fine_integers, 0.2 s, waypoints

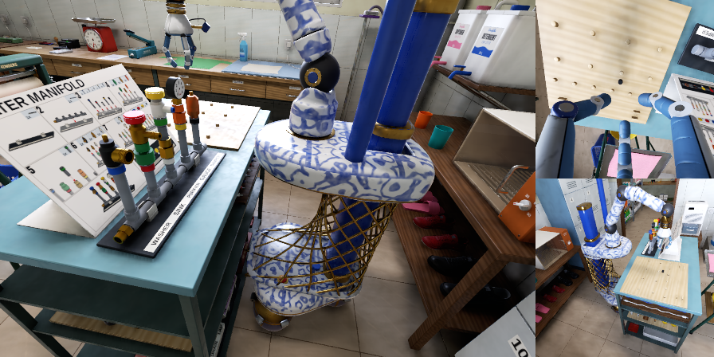R 536 -147 1045, -1 0 -100, 30 95 0, 45, tips 0 -31 146, 27 15 147, -27 16 147. Base. Camera 99 754 1235, 9 -81 -58, -99 -16 6
53612,-14731,104460,-4766,-30948,-45,4547,0,-3068,14628,2653,1531,14673,-2667,1561,14677,0,0,0

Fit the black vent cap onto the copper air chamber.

54442,-14961,99236,-4779,-30999,-30,4573,0,-3003,14625,2669,1485,14666,-2689,1582,14685,3,2,-2
